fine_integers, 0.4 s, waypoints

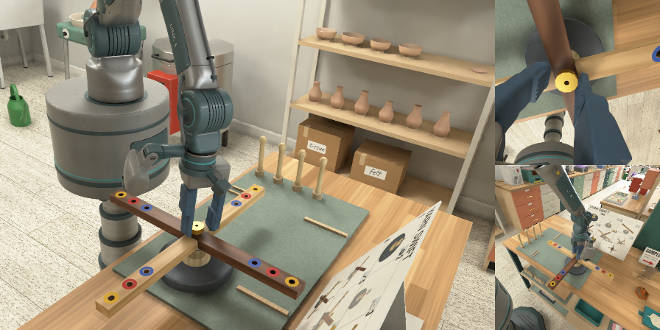R 519 -264 115, -5 -9 -99, -50 -86 10, 38. Base. Camera 964 -811 654, -45 75 -48, 84 54 8
51905,-26363,11481,29389,-7940,-420,3798,0,0,0

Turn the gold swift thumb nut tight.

51895,-26297,11518,29377,-8009,-454,1912,3,-5,1
